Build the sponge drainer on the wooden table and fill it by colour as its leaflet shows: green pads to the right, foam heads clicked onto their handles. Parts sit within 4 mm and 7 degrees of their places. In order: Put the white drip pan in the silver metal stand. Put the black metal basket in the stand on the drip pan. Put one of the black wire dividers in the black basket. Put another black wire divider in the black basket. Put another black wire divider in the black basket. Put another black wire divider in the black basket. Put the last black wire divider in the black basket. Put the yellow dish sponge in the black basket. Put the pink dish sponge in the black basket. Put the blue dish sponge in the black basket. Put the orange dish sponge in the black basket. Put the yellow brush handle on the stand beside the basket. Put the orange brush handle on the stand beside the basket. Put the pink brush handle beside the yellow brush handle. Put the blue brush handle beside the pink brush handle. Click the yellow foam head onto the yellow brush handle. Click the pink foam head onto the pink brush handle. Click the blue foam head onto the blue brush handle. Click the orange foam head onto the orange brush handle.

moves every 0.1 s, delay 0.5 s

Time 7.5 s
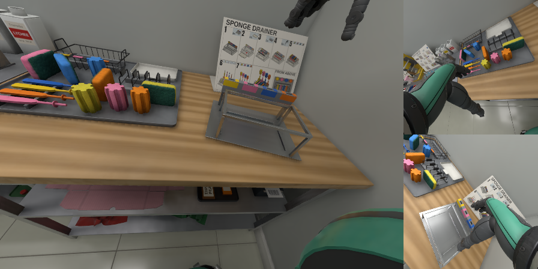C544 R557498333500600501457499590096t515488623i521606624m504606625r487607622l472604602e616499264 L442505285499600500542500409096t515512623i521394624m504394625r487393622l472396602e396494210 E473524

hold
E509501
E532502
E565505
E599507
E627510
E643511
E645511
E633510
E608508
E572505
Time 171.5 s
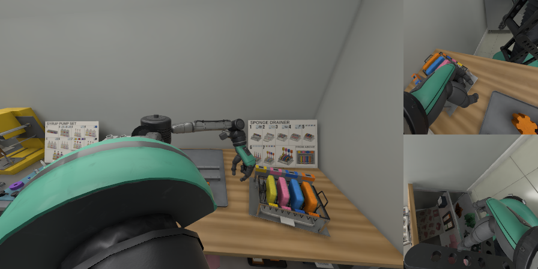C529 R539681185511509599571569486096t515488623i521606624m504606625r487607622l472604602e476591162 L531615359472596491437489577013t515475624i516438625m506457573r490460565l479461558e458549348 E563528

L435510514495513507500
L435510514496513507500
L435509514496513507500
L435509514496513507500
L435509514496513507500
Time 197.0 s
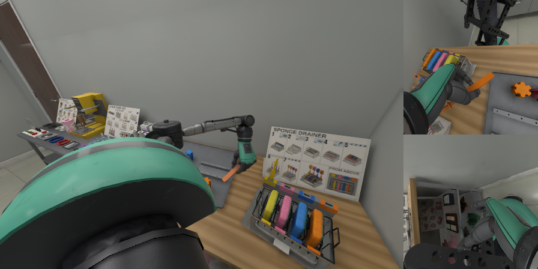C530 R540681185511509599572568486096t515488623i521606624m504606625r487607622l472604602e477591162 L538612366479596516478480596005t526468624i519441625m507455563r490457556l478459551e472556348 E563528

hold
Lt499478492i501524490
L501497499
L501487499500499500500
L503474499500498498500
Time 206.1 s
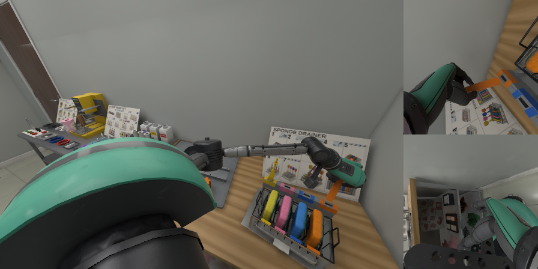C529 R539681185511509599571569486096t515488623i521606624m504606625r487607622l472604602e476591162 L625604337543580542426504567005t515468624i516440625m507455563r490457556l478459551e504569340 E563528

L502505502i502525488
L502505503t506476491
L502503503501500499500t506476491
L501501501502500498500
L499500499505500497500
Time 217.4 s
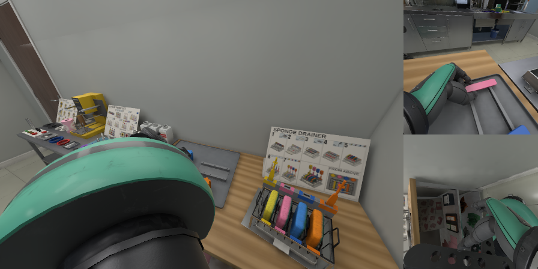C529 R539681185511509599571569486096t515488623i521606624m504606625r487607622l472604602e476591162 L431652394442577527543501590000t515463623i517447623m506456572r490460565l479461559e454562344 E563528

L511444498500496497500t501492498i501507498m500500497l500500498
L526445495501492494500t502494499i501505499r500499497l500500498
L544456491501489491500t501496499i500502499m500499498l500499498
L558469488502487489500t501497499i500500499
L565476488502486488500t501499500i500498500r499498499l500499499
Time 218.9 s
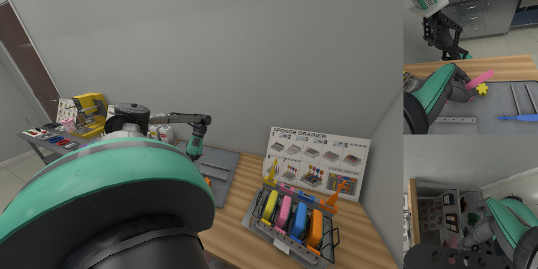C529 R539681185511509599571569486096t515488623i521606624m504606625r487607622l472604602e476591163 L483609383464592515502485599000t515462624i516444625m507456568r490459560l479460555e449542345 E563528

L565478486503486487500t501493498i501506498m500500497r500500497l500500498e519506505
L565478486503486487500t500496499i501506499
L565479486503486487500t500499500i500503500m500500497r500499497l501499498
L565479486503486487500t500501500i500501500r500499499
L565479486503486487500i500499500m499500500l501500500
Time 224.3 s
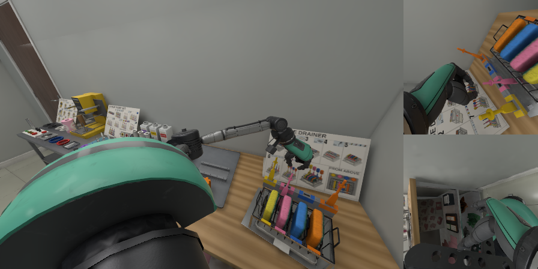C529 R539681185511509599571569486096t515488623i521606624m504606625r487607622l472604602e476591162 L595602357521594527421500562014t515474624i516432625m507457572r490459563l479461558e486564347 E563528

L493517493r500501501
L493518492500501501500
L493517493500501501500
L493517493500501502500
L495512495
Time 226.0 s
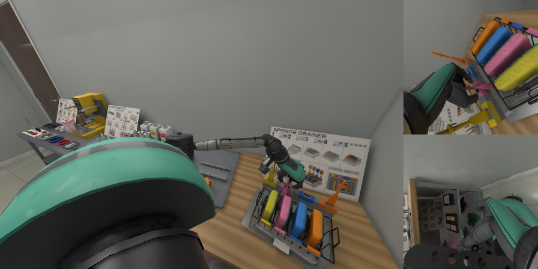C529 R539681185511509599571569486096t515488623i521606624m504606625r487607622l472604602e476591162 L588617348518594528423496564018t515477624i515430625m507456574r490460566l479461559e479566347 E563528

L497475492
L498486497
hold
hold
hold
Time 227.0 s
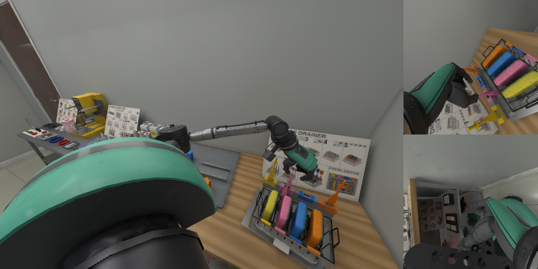C529 R539681185511509599571569486096t515488623i521606624m504606625r487607622l472604602e476591162 L584597341518594528423495564018t515477624i515430625m507456574r490460566l479461559e476560348 E563528

Lt500527497i506476497m500445538
Li506487497m502451517
Lm502473502
hold
Lm500496499
L501500500500496500500t500495501i500505500m500506500
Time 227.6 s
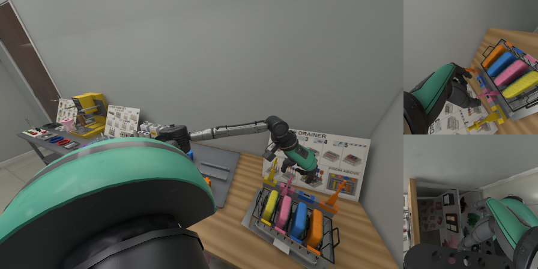C529 R539681185511509599571569486096t515488623i521606624m504606625r487607622l472604602e476591162 L584597341518594528423495564068t515501625i518403627m504433618r490460566l479461559e476560349 E563528

L503501502500489501500t500489501i500510500m500512500
L506502504499479503500t500485501i500509500m500512500
L508503506497470504500t500487500i500505498m500512500
L509504507497463504500t500488500i500507499m500512500
L509504509497460503500t500487500i500511500m500512500e519503498
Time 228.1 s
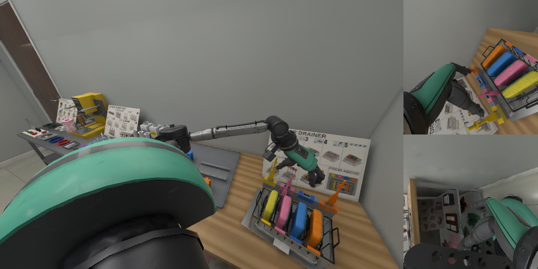C529 R539681185511509599571569486096t515488623i521606624m504606625r487607622l472604602e476591162 L584597341518594528423495564096t515512623i524397625m506394625r490460566l479461559e476560349 E563528

L509504509497458503500t500487500i500512500m500512500e523503497
L508504510496457503500t500489500i500512500m500512500
L508505510496457503500t500491500i500512500m500511500
L508505510496458502500t500497500i500505500m500505500
L508505510496458502500t500498500i500505500m500503500
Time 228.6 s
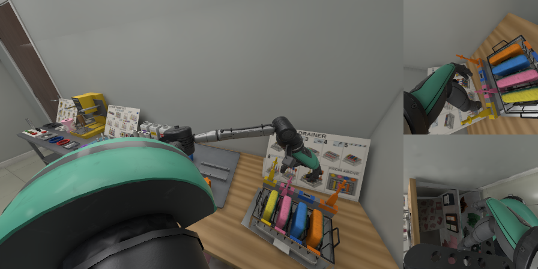C529 R539681185511509599571569486096t515488623i521606624m504606625r487607622l472604602e476591162 L587599344499596528403492523064t515492624i523412625m506414625r490460566l479461559e483562348 E563528

L507505510495458502500t500497500
L506505510495459501500t500492499i500505499m500505499r500500499
L506504510495461501500t500499500i500501500m500501500r500499500
L505504508496467501500t500501500r500499500
L503503505497475501500t500502500r500500501
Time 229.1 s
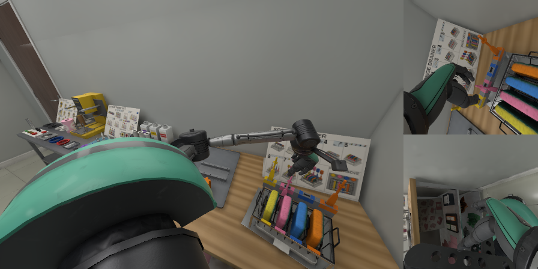C529 R539681185511509599571569486096t515488623i521606624m504606625r487607622l472604602e476591162 L590601348479597511413487453035t515479624i523428625m506429625r490460566l479461559e497565344 E563528

L501502503499484500500m500499500e510497496
hold
hold
hold
L498505499500503497500t500496500i500505500m500505500
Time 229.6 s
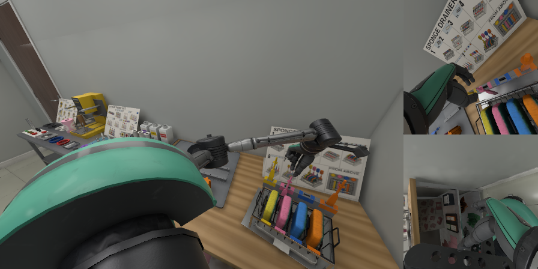C529 R539681185511509599571569486096t515488623i521606624m504606625r487607622l472604602e476591162 L593603352478597487460479411029t515476624i523431625m506432625r490459566l479461559e509566338 E563528

L495511498501506495500
L494514498501505495500i500505500m500505500
L496512498t500497500i500503500m500503500
L498511498t500497500
L499511498t500499500i500502500r500500499
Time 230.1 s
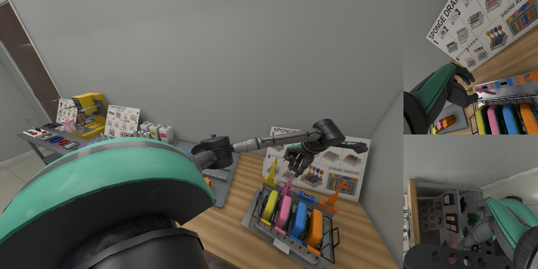C529 R539681185511509599571569486096t515488623i521606624m504606625r487607622l472604602e476591162 L593604352480597485468479408029t515475624i523431625m506431625r490460566l479461559e509566338 E563528

L499511499t500494499i500504499m500504499r500500498l500500499
L498510499t500501500i500501500m500501500r500500499l500500501
Lt500496499i500502499m500502499l500500499
Lt500501501i500498501m500498501r500500501l500500501
Li500498500
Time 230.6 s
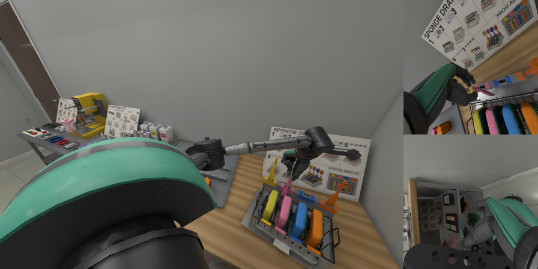C529 R539681185511509599571569486096t515488623i521606624m504606625r487607622l472604602e476591162 L592610351484598487462481409018t515470624i523437626m506437625r490460566l479461559e504569340 E563528

L500500500
L500500500m500499500
Lt500495500i500504500m500506500
Lt500494500
Li500504500m500506500
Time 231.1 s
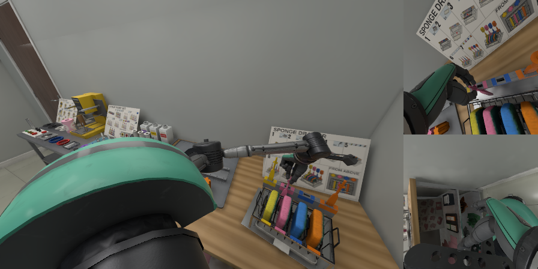C529 R539681185511509599571569486096t515488623i521606624m504606625r487607622l472604602e476591162 L591613351484598486462481409014t515468624i523439625m506439625r490460566l478461559e504570339 E563528

Lt500495500i500505500m500506499
Lt500495500m500506500
Lt500495500i500505500
Lt499500500i500505500
Lt500494498i500502499m500502498l501500499
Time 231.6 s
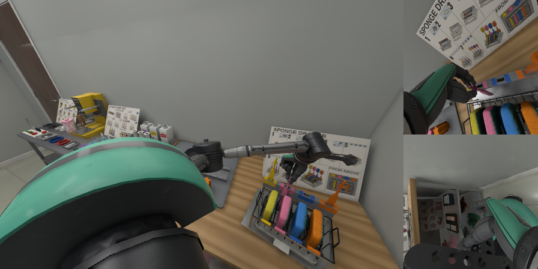C529 R539681185511509599571569486096t515488623i521606624m504606625r487607622l472604602e476591162 L591614351484598486462481409006t515463625i523442625m506444626r490460566l478461560e503570339 E563528

Lt501488496i499503498m500504497r500500497l501500497
Lt501484494i498505497m499506496
Lt501490496i499504498m500503498r500500497l501500497
Lm500502499r500500497l501500497
Li499504499r500500497
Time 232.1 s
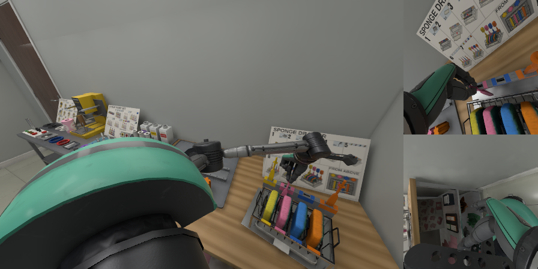C529 R539681185511509599571569486096t515488623i521606624m504606625r487607622l472604602e476591162 L591613351484598486462481409000t515461625i524447626m506449626r490460566l479461560e503570339 E563528

L500499501r500500497l500500498
L502494501r500500497l500500498
L503488502l500500498
L504484502r500499498l500499498
L503482501
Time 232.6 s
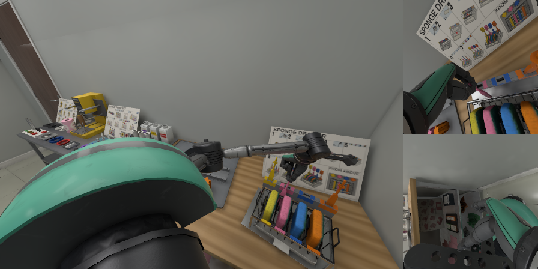C529 R539681185511509599571569486096t515488623i521606624m504606625r487607622l472604602e476591162 L591614351484598486462481409000t516455623i524447625m506451624r490460561l480461555e503570339 E563528

L503480501t499494498r499499499
L504478501r499499499l500499499
L505477503
L507475504r500499499l500499499
L506475505r500499499
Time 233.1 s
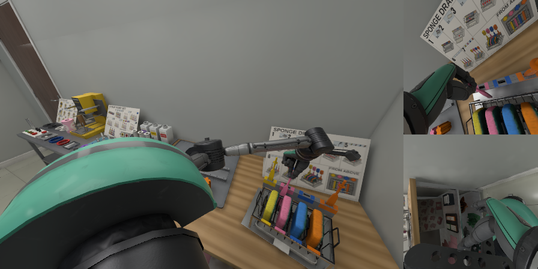C529 R539681185511509599571569486096t515488623i521606624m504606625r487607622l472604602e476591162 L592608352484598486462481409000t517455623i524447625m506451624r491459558l479460552e505569339 E563528

L507475504
L507474504r500499499
L507475505
L506477505e508485500
L505480504
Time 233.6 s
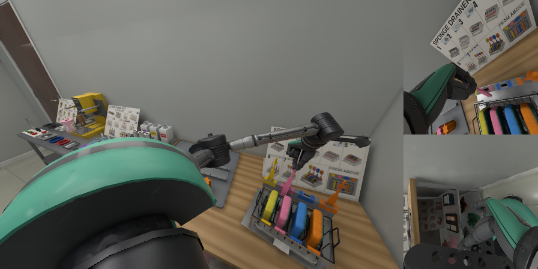C529 R539681185511509599571569486096t515488623i521606624m504606625r487607622l472604602e476591162 L595596353484598486462481409000t517455623i523447625m506451624r490458556l478459551e509564339 E563528

L503487502
hold
hold
hold
L497499498502500498500
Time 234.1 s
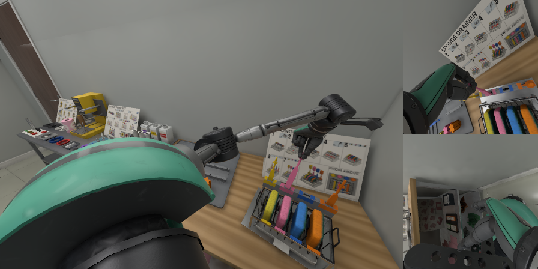C529 R539681185511509599571569486096t515488623i521606624m504606625r487607622l472604602e476591162 L598584356484598487462481409000t517454623i523448625m506451624r490457556l478458551e514557339 E563528

L494498495503499496500
L490497491505498494500
L487497488507498493500
L485497487508497492500
L485498486509497491500t499493498
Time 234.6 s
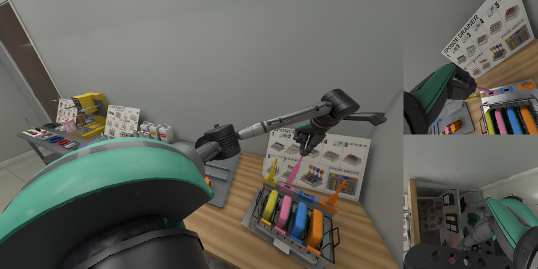C529 R539681185511509599571569486096t515488623i521606624m504606625r487607622l472604602e476591162 L598583355485598487462483409000t517454623i523448625m506451624r490457556l478458551e514557339 E563528

L485498485509497491500t499492497m500503499
L485500484509497491500t499491496i499504498m499504498
L485501484508497491500t499490496
L486502485509497491500i499505498m499505498
L486503485509497491500m500505498
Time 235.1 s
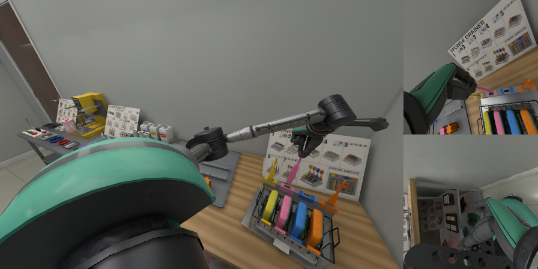C529 R539681185511509599571569486096t515488623i521606624m504606625r487607622l472604602e476591162 L592582350499600499465499406000t517454623i523448625m506451624r490457556l478458551e504561343 E563528

L486504485509497491500t500492497i499504498m500504498
L487505485509497491500t500494498i499504499m501503499
L488505485509497491500
L489506486508498491500t500493497i498505498m500503498
L490506488507498492500
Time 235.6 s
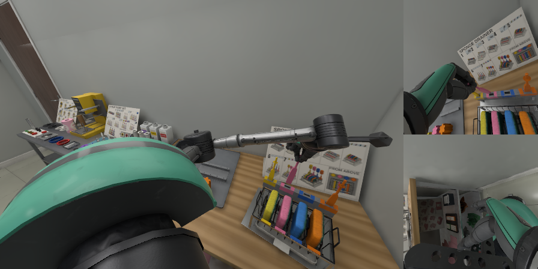C529 R539681185511509599571569486096t515488623i521606624m504606625r487607622l472604602e476591162 L586582343515598516471520406000t516453623i524447625m505451624r490457556l478458551e495565345 E563528

L492505491506498494500t499494497i499504498e496502500
L494504493504498496500t499495498i499503499m500502499
L497502497502499498500
hold
hold
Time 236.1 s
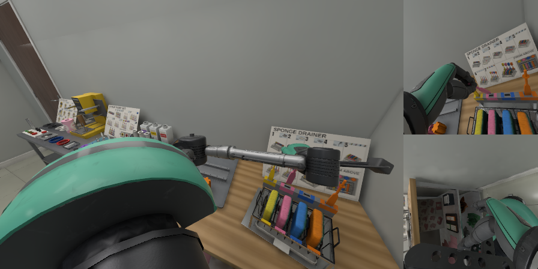C529 R539681185511509599571569486096t515488623i521606624m504606625r487607622l472604602e476591162 L580584336530591531480537409000t517453623i523448625m506451624r490457556l478458551e490568345 E563528

hold
L500503499501502500500
L500507499502503500500
L500510500502504500500
L500510500502504499500
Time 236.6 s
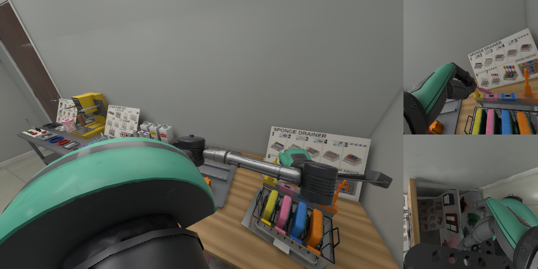C529 R539681185511509599571569486096t515488623i521606624m504606625r487607622l472604602e476591162 L578586335532588534483541410000t517453623i523448625m506451624r490457556l478458551e489569344 E563528

L499508500
L499506500
L500503500
L500503500
L499503499
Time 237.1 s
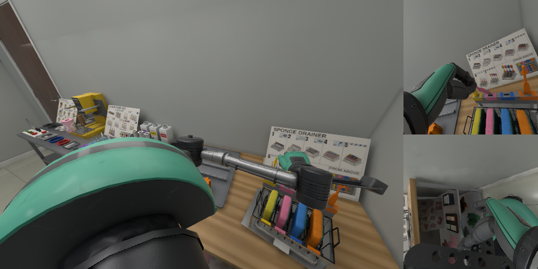C529 R539681185511509599571569486096t515488623i521606624m504606625r487607622l472604602e476591162 L579589335534587535479544413000t517453623i523448625m506451624r490457556l478458551e487569345 E563528

L498503497
L498503496
L498502496
L498501498
L499500499
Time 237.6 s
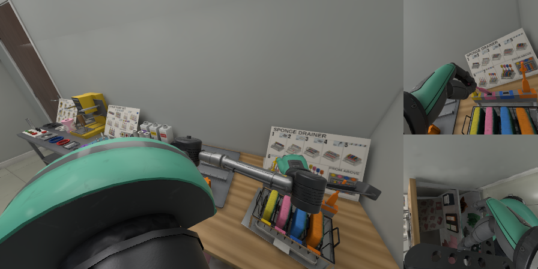C529 R539681185511509599571569486096t515488623i521606624m504606625r487607622l472604602e476591162 L578591335535587535478544413000t517453623i523447625m506451624r490457556l478458551e486570345 E563528

hold
hold
L502498502499501502500
L504496504497501503500
L506494508494500504500
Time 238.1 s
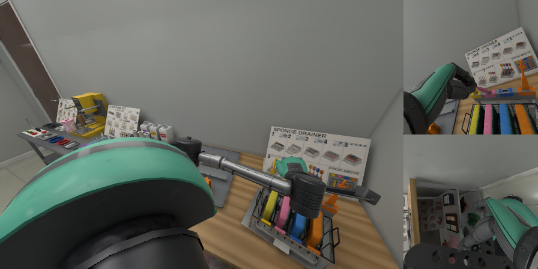C529 R539681185511509599571569486096t515488623i521606624m504606625r487607622l472604602e476591162 L577592333535587535478544413000t517453623i523447625m506451624r490457556l478458551e486570344 E563528

L508493510492500505500
L509492511491500507500
L510492512491500507500
L510493514491500507500
L511494515490500508500
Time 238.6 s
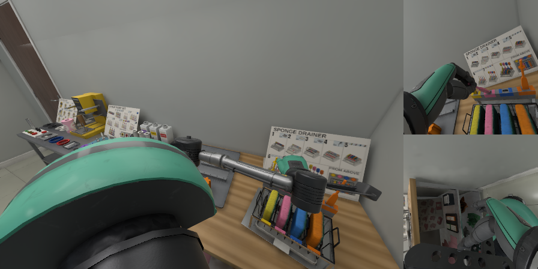C529 R539681185511509599571569486096t515488623i521606624m504606625r487607622l472604602e476591162 L579591335532589531476540411000t517453623i524447625m506451624r490457556l478458551e486569345 E563528

L511495514490500508500e512492500
L511495514490500507500
L511497514492500506500
L510499513492500506500
L508500511494500505500
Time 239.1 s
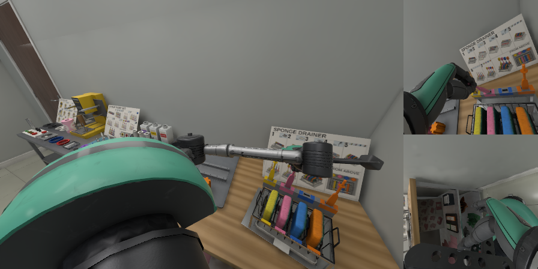C529 R539681185511509599571569486096t515488623i521606624m504606625r487607622l472604602e476591162 L583588341520597516472522406000t517453623i524447625m506451624r490457556l478458551e491567345 E563528

L506501509494500504500t499494497i499505498m500503498
L505502507496500503500t499492497m500504498
L504502506497500503500t499491496i499505498
hold
hold
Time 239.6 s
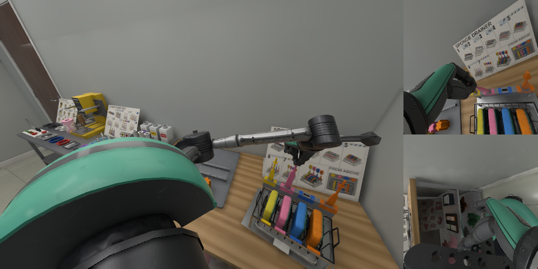C529 R539681185511509599571569486096t515488623i521606624m504606625r487607622l472604602e476591163 L588587346509600502471504404000t517453623i523447625m506452624r490457556l478458551e497564344 E563528

hold
L500503501500501500500
L501503502499502500500
L501503503499503501500
L501504503499503502500
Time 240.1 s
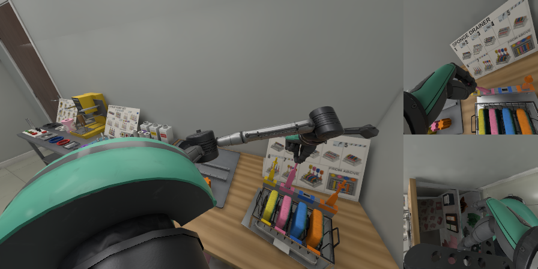C529 R539681185511509599571569486096t515488623i521606624m504606625r487607622l472604602e476591163 L590586348505600497470499404000t517453623i524448625m506452624r490457556l478458551e499564344 E563528

L502504503498504502500
L502504503498504501500
L501504503499503501500
L500504503499502501500
hold
hold
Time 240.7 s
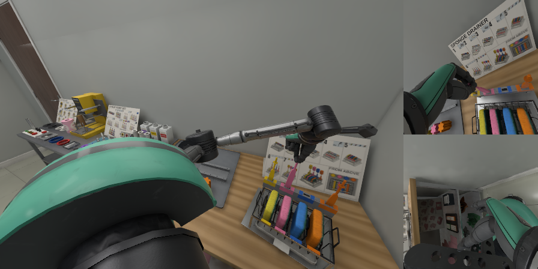C529 R539681185511509599571569486096t515488623i521606624m504606625r487607622l472604602e476591163 L590586349504600495467497406000t517453623i524448625m506452623r490457556l478458551e499563344 E563528

L500505500
hold
hold
L500502501500501500500
L500499502499501500500
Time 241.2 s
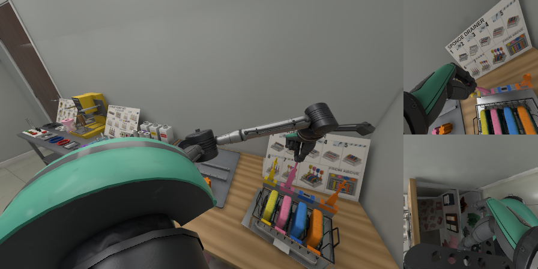C529 R539681185511509599571569486096t515488623i521606624m504606625r487607622l472604602e476591163 L591586350503600493463495407000t517453623i524448625m506453623r490457556l478458551e499563344 E563528

L501498503498501501500
L503498504497500502500t499493497m500502499
L505498506496500503500t499496499i499503499m500501500
L507498509495500504500
L508499511493500505500t499495498
L509501512492500506500
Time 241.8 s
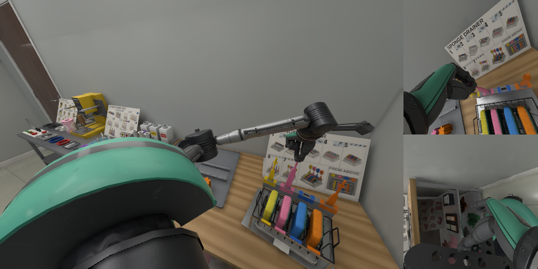C529 R539681185511509599571569486096t515488623i521606624m504606625r487607622l472604602e476591162 L591586351502600492462493408000t517453622i524447625m506453623r490457556l478458551e499563344 E563528

L510502513492500507500
L510502512492500506500i498504498
L508502511493500505500
L506502509495500504500t499494498i499505499m500502499
L504503506497500503500i499505499
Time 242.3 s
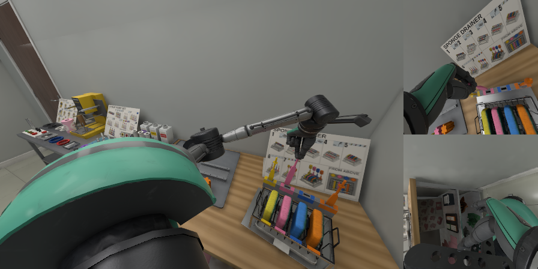C529 R539681185511509599571569486096t515488623i521606624m504606625r487607622l472604602e476591162 L594586355494598481462480409000t517453623i524447625m506452624r490457556l478458551e505561342 E563528

L503504503498500502500t499495498
L502504503t499493497
L503505504t499491497i498505498m499502499
L503505504t499490496i498505498m499503499
L503505504
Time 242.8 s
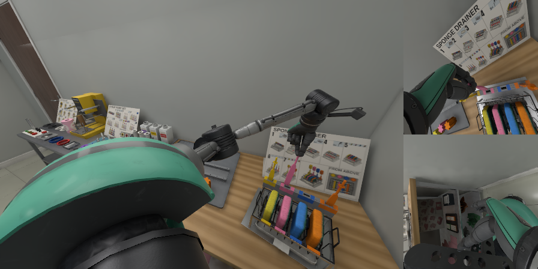C529 R539681185511509599571569486096t515488623i521606624m504606625r487607622l472604602e476591162 L597586359486594470465467412000t517453623i524447625m506453624r490457556l478458551e514557339 E563528

Li499506498
Lm500503498
hold
L499504500
hold
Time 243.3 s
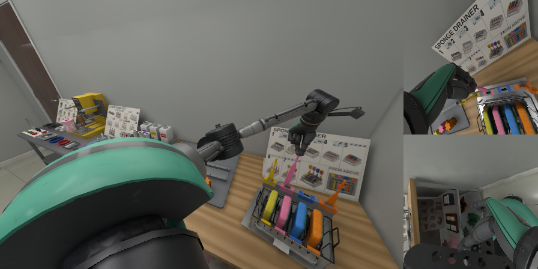C529 R539681185511509599571569486096t515488623i521606624m504606625r487607622l472604602e476591163 L599587361485594470465466413000t516453623i523448625m505454624r490457556l478458551e516556338 E563528

L500503500
L500501500
L500499500
L500497500
L500495498t500492497i498506498m500502499
L498495495t500494498i498505498m500501500
L497497492t500496499i499504498m501500500
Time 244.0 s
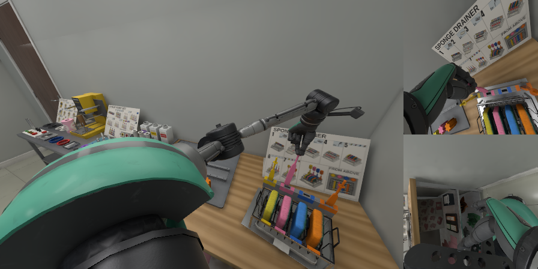C529 R539681185511509599571569486096t515488623i521606624m504606625r487607622l472604602e476591163 L599587362485594470465466413000t516453623i524448625m505454623r490457556l478458551e517556338 E563528

L497499492t499498499i499504498m501499500
L497499492t499497499r500500501l500500501
L497499492t499495498i498505498m500500499
L498499493t499494497i498506498m500501499
Lt499493497i498507498m500502499r500499500
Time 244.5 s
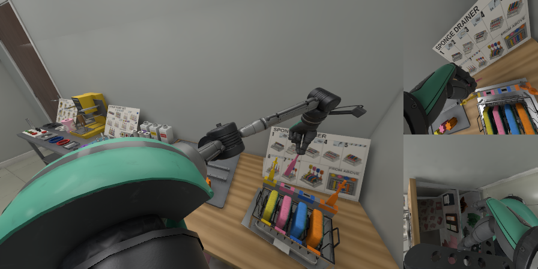C529 R539681185511509599571569486096t515488623i521606624m504606625r487607622l472604602e476591162 L599586360485594470465466413000t516453623i524446626m505454624r490457556l478458551e516556338 E563528

Lt500492496i498508497m500503499r500499499l500500499
Lt499493497i498507497m500502499
Lt499497499i498505498m499500500
Lt499498500i498504499r500500501l501500501
L498498499500502499500m500499501r500501501
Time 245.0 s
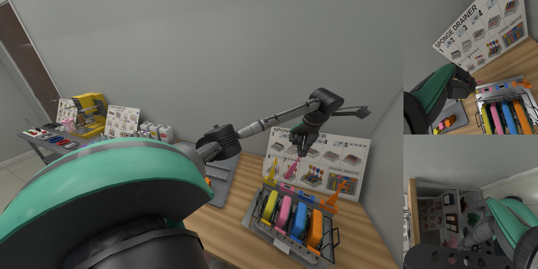C529 R539681185511509599571569486096t515488623i521606624m504606625r487607622l472604602e476591162 L598585356485594470465466413000t517453623i524446626m506453623r490458557l478458552e515557338 E563528

L497497497500503499500t499496498i499505498m501500500
L495496496499505498500t500495498i499506498m500501500
L494495495499507498500t500493497i498507497m500502499r499500499e489501506
L493496494499507498500t500492497i498507497m500502499l500500499e488500507
L493498494499507498500t500491496i498508497m500503498r500499499
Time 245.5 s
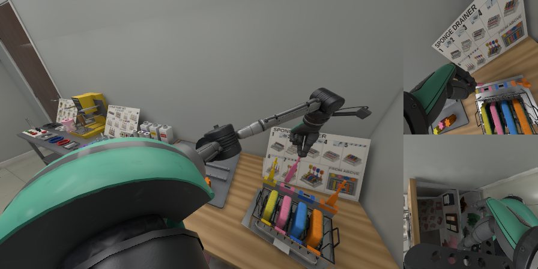C529 R539681185511509599571569486096t515488623i521606624m504606625r487607622l472604602e476591162 L598585356485594470465466413000t516453623i524446626m505453623r490457557l478458551e514557339 E563528

L494500495498507498500t499495498i498506498m500501499
L494500495498506498500t499498499i499504498m500499500
L495500495499506498500r500500501l500500501
L494500495499507498500r500501501
L494501496499507498500t499496499i498505499m500501500l501500501
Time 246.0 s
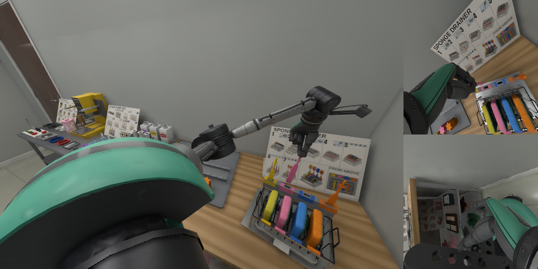C529 R539681185511509599571569486096t515488623i521606624m504606625r487607622l472604602e476591162 L595583354485594470455467417000t517453623i524446626m506453624r490458556l478458551e509557341 E563528

L494500496499506498500t499495499i498506499l501500500
L495501496499505498500t499494498i498507498r500499499
L496501496499505499500t500492497m500502499l500500499
L497501497499504499500t499495498i498506498m500501500
L498500498499503499500t499499499i498504498m500499500r499500500l500500501
